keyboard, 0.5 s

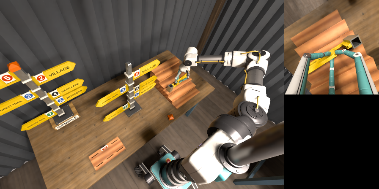R 338 974 757, -6 100 -4, -92 -4 39, 14, tips 0 -9 199, 16 10 199, -11 7 199. Base. Camera 1104, 3 84 53, 100 -3 0

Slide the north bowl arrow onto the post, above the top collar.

> a15 r83 s6 i1 q11 x14 thumb 0 4 -2 index -5 -3 -2 middle 4 -3 -3
